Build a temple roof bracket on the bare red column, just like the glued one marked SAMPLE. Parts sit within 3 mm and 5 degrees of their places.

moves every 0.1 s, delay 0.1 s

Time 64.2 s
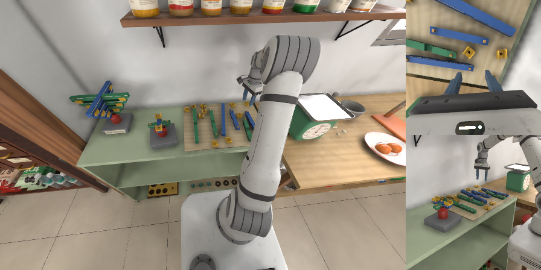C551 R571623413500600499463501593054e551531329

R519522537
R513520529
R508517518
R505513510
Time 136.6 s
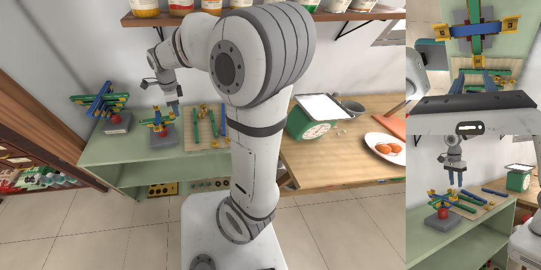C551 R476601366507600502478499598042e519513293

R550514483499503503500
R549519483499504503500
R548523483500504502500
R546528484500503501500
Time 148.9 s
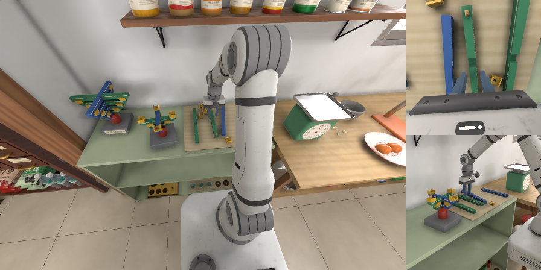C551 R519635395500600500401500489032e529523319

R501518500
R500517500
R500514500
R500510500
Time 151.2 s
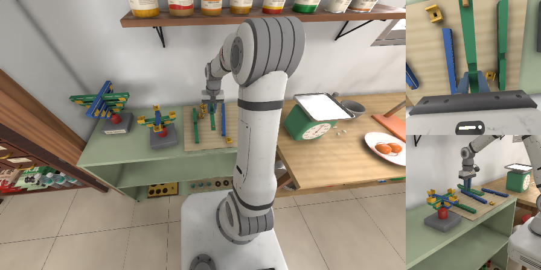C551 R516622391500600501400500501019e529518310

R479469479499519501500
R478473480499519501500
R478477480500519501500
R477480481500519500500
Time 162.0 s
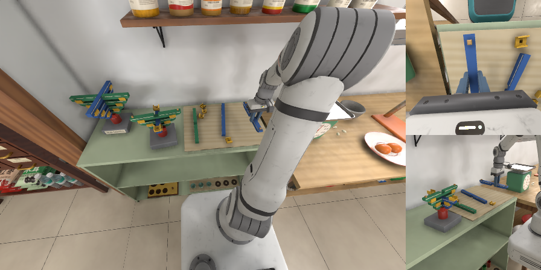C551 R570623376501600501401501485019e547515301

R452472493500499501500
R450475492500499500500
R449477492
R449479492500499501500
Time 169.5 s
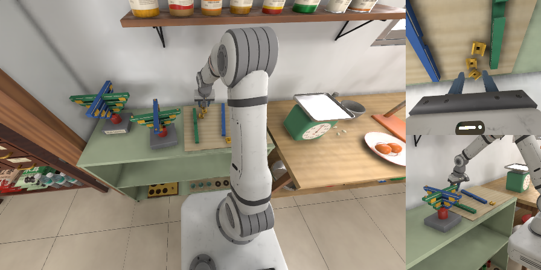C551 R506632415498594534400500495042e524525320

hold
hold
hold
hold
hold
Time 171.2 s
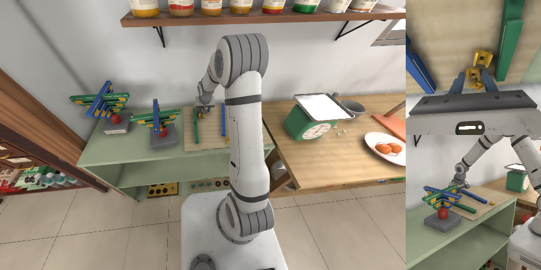C551 R507643415498594534400500494042e523528325

R500500500
R500500500500500500460
R500500499500500500460
R500500500500500500460
R500499500500500500463
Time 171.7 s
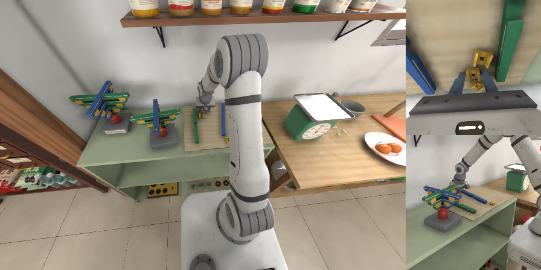C551 R507643415498594534400500494037e523528326

hold
hold
hold
hold
R500491500
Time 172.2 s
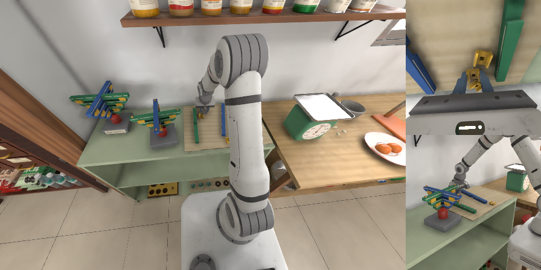C551 R507643415498594534400500494029e523528326

R500480499
R498465496
R494455493
R488450486500498500500
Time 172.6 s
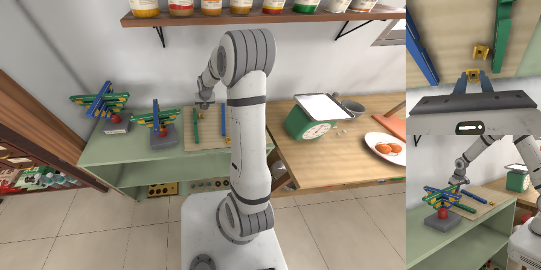C551 R506633414498594534400500494029e524525321

R482451480500497500500
R476455474500497500500
R471459472500497500500
R465464471499496500500
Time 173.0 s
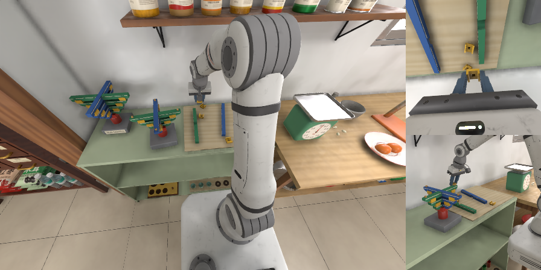C551 R498613405497594535400500491029e524518308

R461468472499496500500
R456472475499496501500
R452474477500495501500
R449478481500495500500
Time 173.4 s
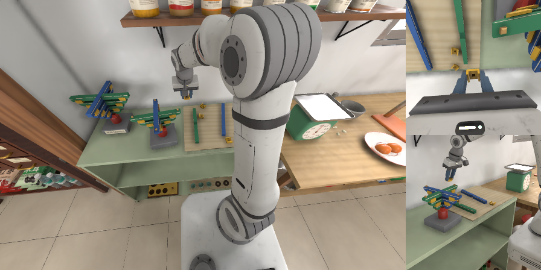C551 R481600395495594534401500485029e523514297

R447482486500496500500
R445486491499496501500
R447489495500496501500
R453493498500497500500
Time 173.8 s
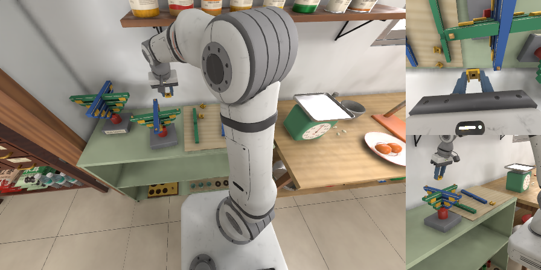C551 R459593389493594533402500479029e516515296

R461497501500498500500
R473501502
R483503502500499501500
R492502500
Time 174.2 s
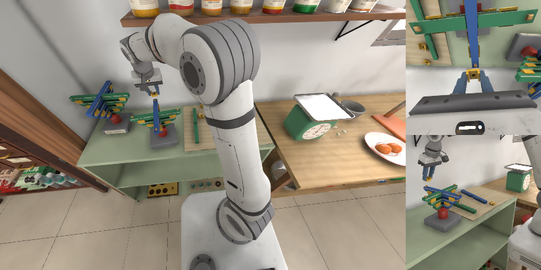C551 R445592390493594533403501477029e508518300

hold
hold
hold
hold
hold
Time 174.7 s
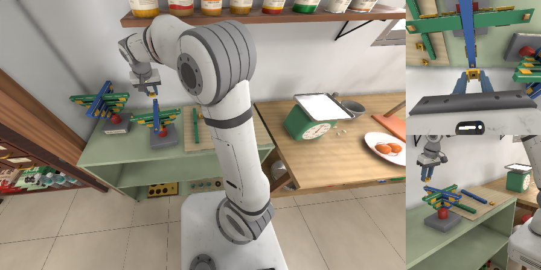C551 R444592390492594533403500476029e507519301

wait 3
R500500500
hold
hold
R501505501
R501509501500501500500
R501510501
R500508500
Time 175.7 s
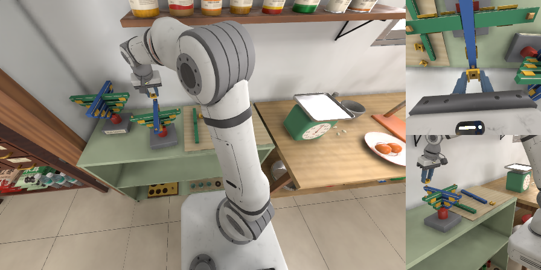C551 R444595390492594533403500477029e507519301

R500506499
R500505500
R500504500
R500504500
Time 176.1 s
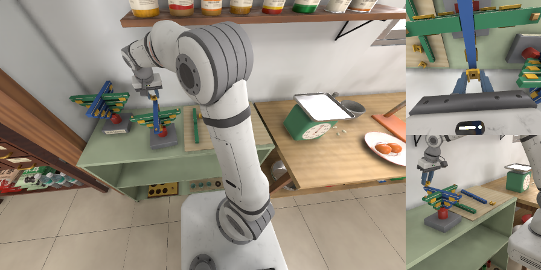C551 R444598390492594533403500477029e507519302

R500505499
R500505499
hold
R501501500
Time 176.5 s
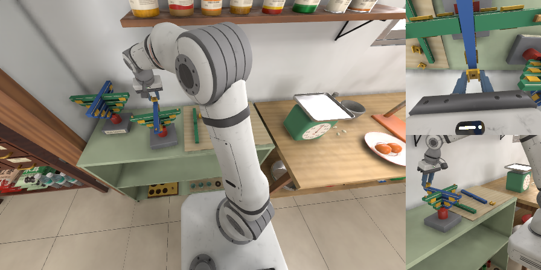C551 R444600390492594533403500477029e506520302

hold
R500500500
R500500500500500500510
hold
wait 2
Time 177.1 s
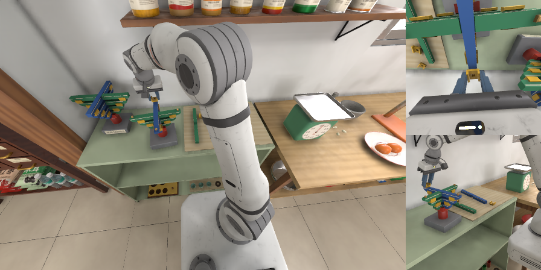C551 R444600390492594533403500477029e506520302

hold
hold
hold
hold
R500491500
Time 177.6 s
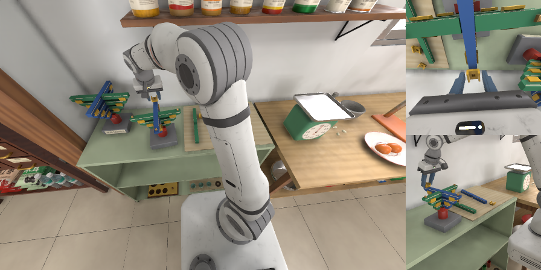C551 R444600390492594533403500477039e506520302

R501482499
R508477493500502500500
R518478486499505500509
R531483478497508499500
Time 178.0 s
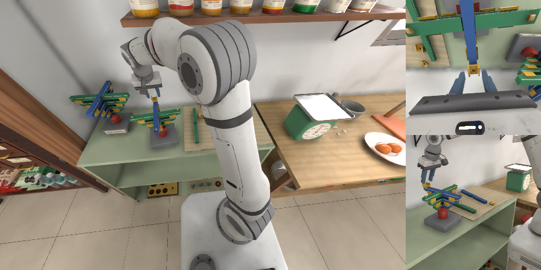C551 R445594389492594533402500478039e508518300

R542489473496511499500
R549496471496513499500
R553501473496515500500
R555508479495517500500
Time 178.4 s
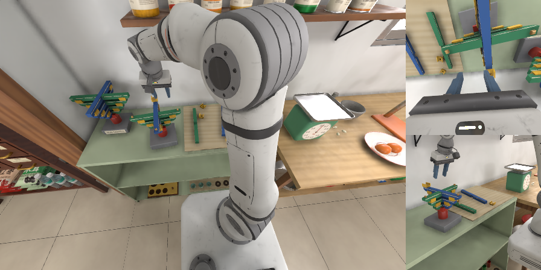C551 R461589379498595530400500492048e518513290

R555513486494518500500
R552518498494519500500
R549521509494519501500
R543525523494519501500
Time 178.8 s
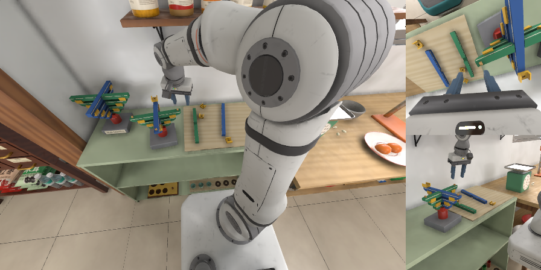C551 R483594373503597523401499517048e527510283

R537527533495518501500
R528528541495516501500
R522526545496514501500
R516526548497512501500
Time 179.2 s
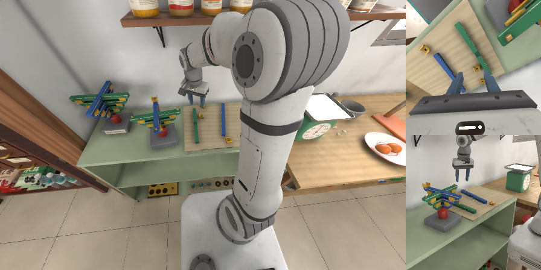C551 R499604384506599514409500542048e526513295

R512526550498511501500
R508527550499509501500
R505528550499508501500
R503529548499506501500
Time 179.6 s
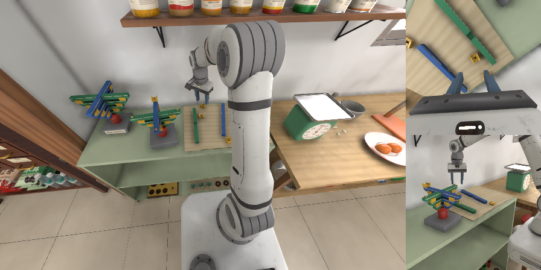C551 R504615405506599509417500556048e523522316

R502530545500504501500
R501529536500503500500
R500527527
R499521516501500500500
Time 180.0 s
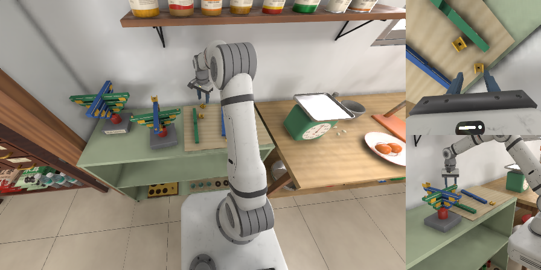C551 R506628423506600506421501562048e521536334

R499515507
R499507502
hold
hold
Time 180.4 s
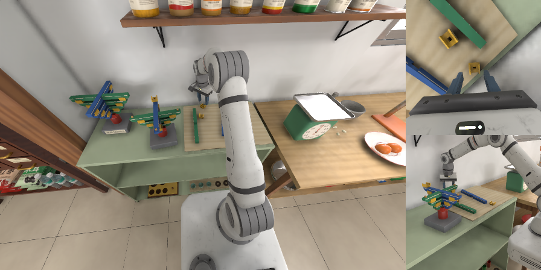C551 R505634427506600507421500562048e520541339

hold
hold
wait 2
R500507499
R500514499
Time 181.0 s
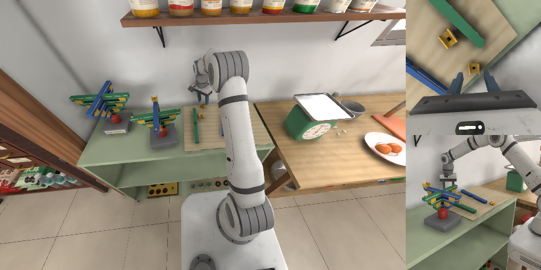C551 R505635427506600507421500562048e520541339

R500518499
R500516500
R500513500
R500509500
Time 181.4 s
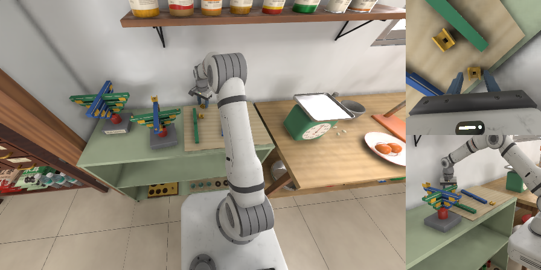C551 R505642427506600507421500562048e520543341

R500505499
hold
hold
R500499500500500500460
R500499500500500500460
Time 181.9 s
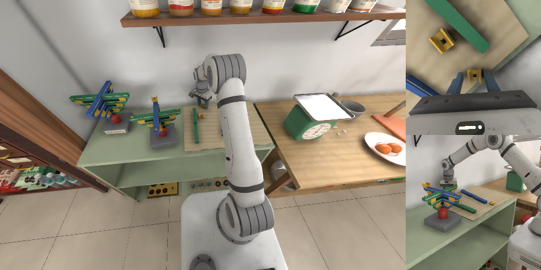C551 R505643427506600507421500562048e520544342

R500500500500500500460
R500500500500500500460
R501500500500500500463
hold
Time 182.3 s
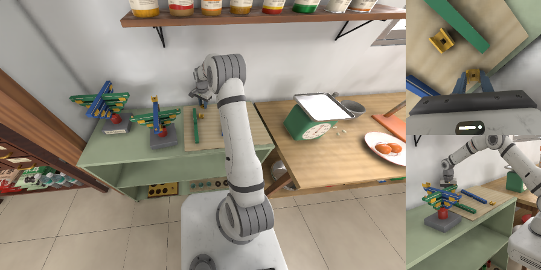C551 R505643427506600507421500562030e520544342

hold
hold
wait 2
R500491500
R499481499
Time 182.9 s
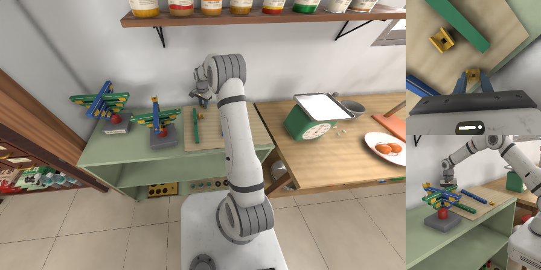C551 R506643427506600507421500562029e520544342

R498469493500498500500
R496461486500496500500
R493458475500494500500
R490459466500492500500
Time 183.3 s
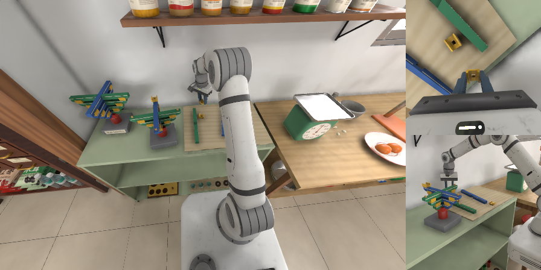C551 R504630423505600508419500559029e520538336

R488463461500490500500
R487466458499489500500
R485469457499488500500
R484470456499487500500
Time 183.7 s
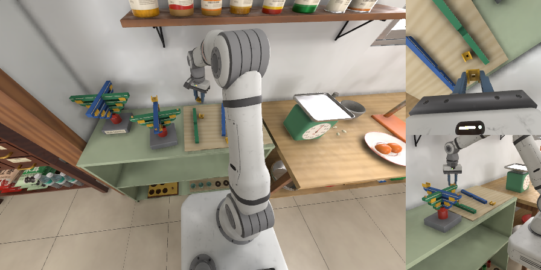C551 R499615407504600508412500547029e521525321

R482472455499487500500
R481473455499487500500
R479475455500487500500
R478475455500486500500
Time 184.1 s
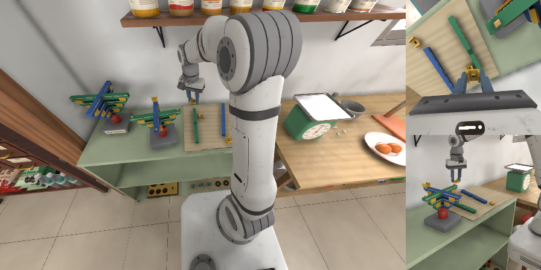C551 R492604389503600509404500529029e522516304

R476476455499486500500
R474478456499486500500
R472480457499485500500
R470481457499485500500
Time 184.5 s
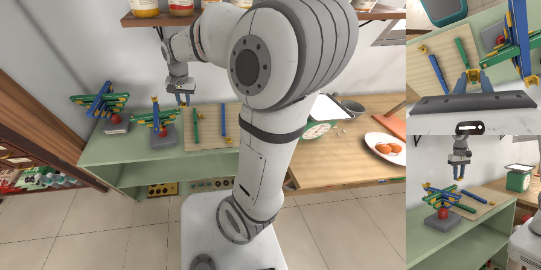C551 R481594370501600509400500509029e525511289

R467482458500485500500
R465485459500485500500
R464490461499486500500
R464497465499487501500
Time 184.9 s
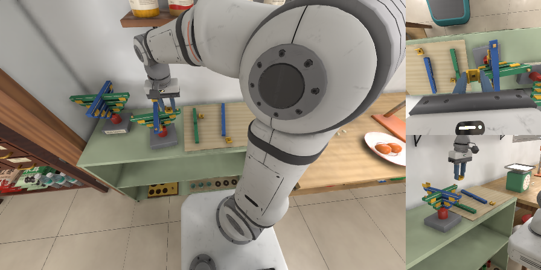C551 R468587353500600510401501487029e527510279

R469506473499491501500
R477513481499495501500
R486515490
R494513496
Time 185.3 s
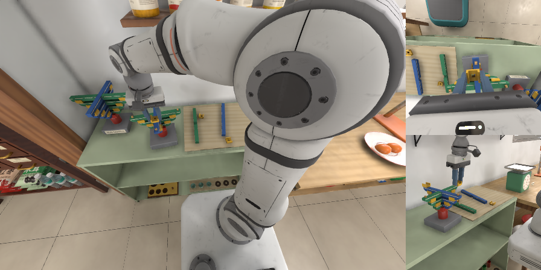C551 R456590343498600509403500476029e525510278

R499508499500500500500
R500503500
hold
hold
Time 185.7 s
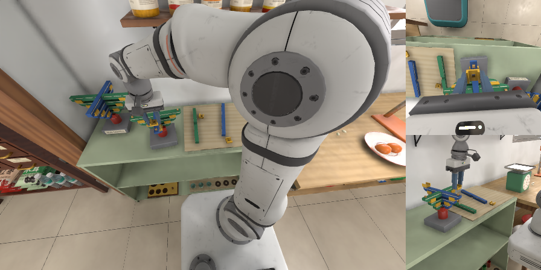C551 R456593342498600509403500476029e524510278

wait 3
R500504496
R500508493500500499500
R500509494
R500509497
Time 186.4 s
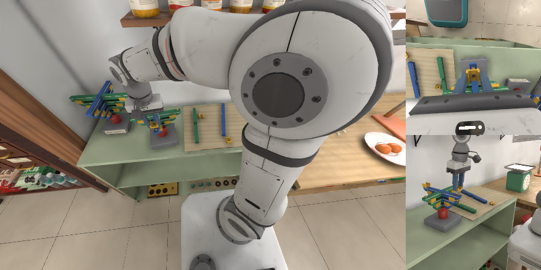C551 R456595341499600509403501476029e524510278

R501507499
R500506500
R500505500
R500505500
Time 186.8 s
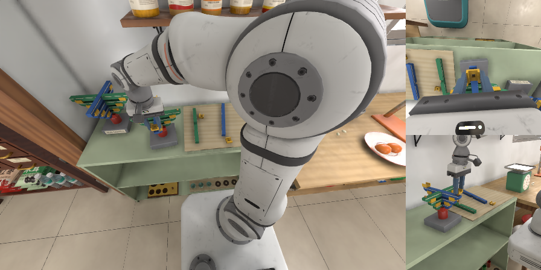C551 R455598340499600509403501476029e523510278

R500505500
R500505501
hold
hold
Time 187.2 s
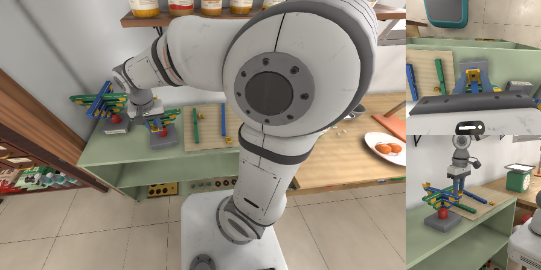C551 R456600340499600508403501476029e523510279

R500500500
hold
R500500500500500500510
hold
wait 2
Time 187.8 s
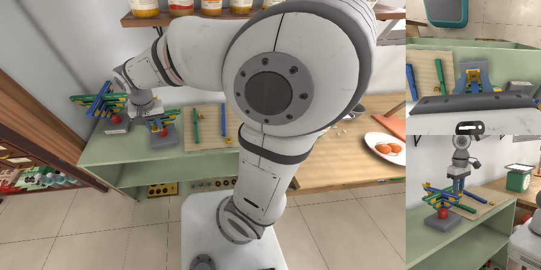C551 R456600340499600509403501476032e522510279

hold
hold
R500491500
R501482500500501500500
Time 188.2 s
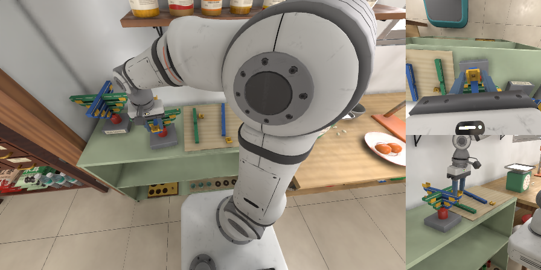C551 R456600340499600508403501476039e522510279

R507477501500504500500
R513478502500508500503
R521483504499513500500
R526489505499517500500
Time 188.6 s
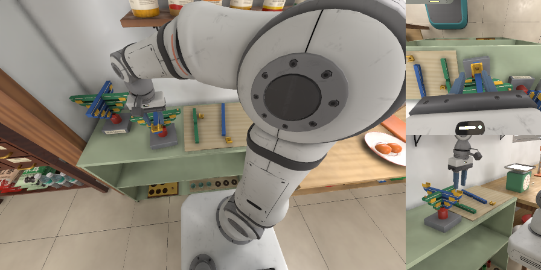C551 R459591341499600509401501484042e526509277

R530496506499519500500
R531500506499519500500
R532503506499520500500
R532505506499520500500
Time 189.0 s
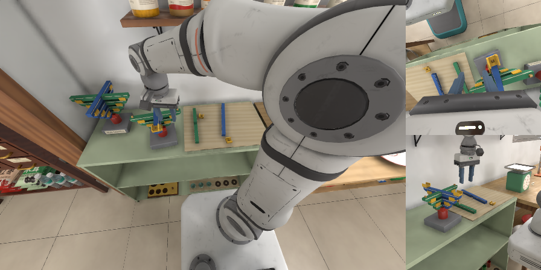C551 R471590343501600507401500511042e531509273

R532506506499520500500
R532507506499520500500
R533510506499520500500
R533511507499520500500
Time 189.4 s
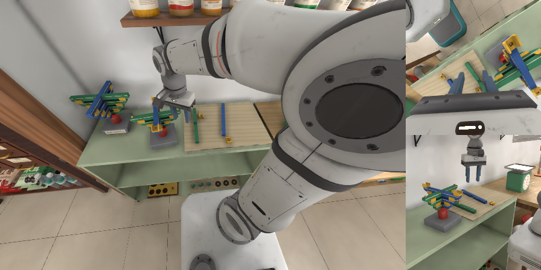C551 R485593346502600505408500539042e534508270

R533512506499519500500
R533513506499519500500
R533514506499520500500
R533515507499520501500
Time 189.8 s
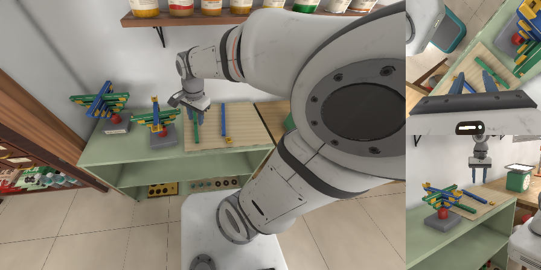C551 R499598348502600502423500563042e536508269

R534517507500520501500
R535519507500520500500
R536521507500520500500
R536523507500520500500
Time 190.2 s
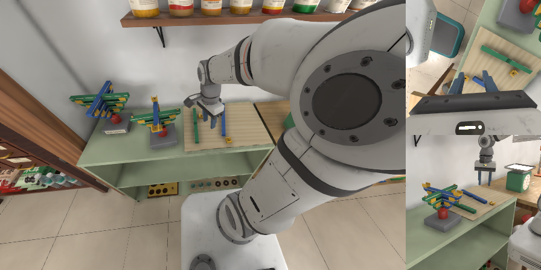C551 R513605351502600501444500583042e536508269

R538526507500519501500
R539529508500519501500
R538535508500517500500
R534538507500514500500
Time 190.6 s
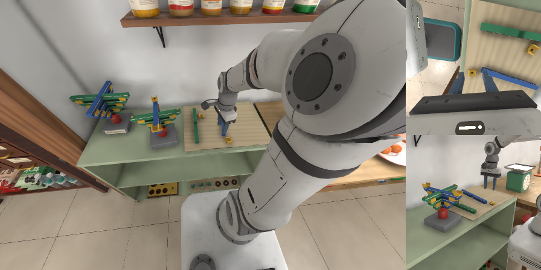C551 R528617354500600500470500595042e535509274

R526536505500509500500
R518532504
R510524502
R504517500
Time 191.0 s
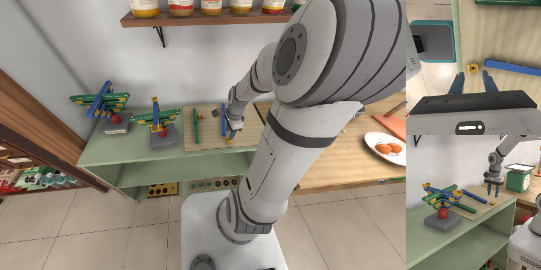C551 R538631356500600500480500598042e537510286

R501508500
R500503500
R500500500
hold
hold
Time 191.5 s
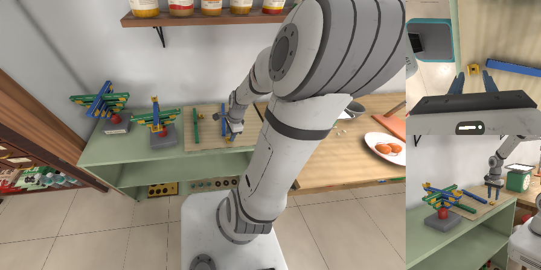C551 R539635356500600500480500598042e537511290

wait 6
R500506500
R500513500
R500517500
R500516499
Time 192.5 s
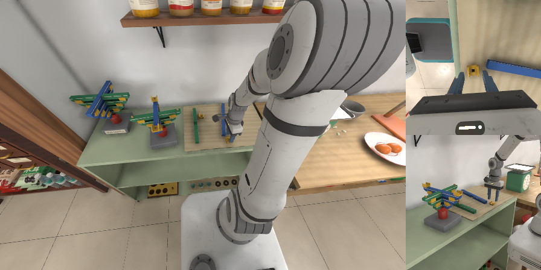C551 R539638356500600500480500598042e537511292

R500512499
R500508500
R500504500
hold
